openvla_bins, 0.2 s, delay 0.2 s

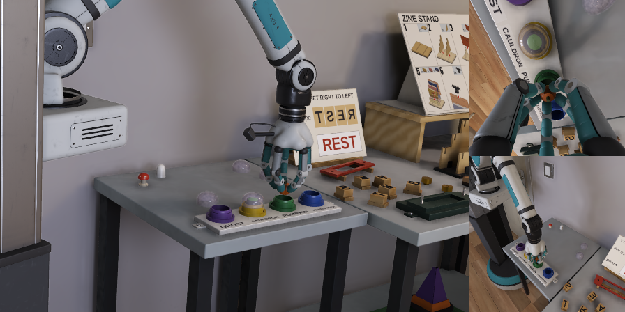R 114 63 1757, -8 96 26, 54 -18 82, 23, tips 0 -18 146, 19 -6 147, 13 17 147, -12 16 147, -17 -5 146. Base. Camera 1427, 8 -96 -26

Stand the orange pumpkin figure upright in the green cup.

128 132 129 128 128 128 14 128 124 130 133 126 131 132 132 131 124 132 131 123 127 131 128 128 128
